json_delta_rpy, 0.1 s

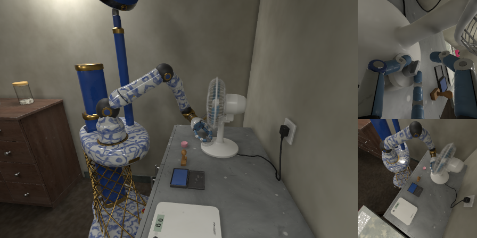R 345 441 864, 92 -11 -37, 8 -88 47, 38, tips 0 -21 146, 29 17 146, -22 14 150. Camera 954 -238 1350, -73 56 -38, 61 79 -1

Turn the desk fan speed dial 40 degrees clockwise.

{"arm": {"grip": 0.16}}
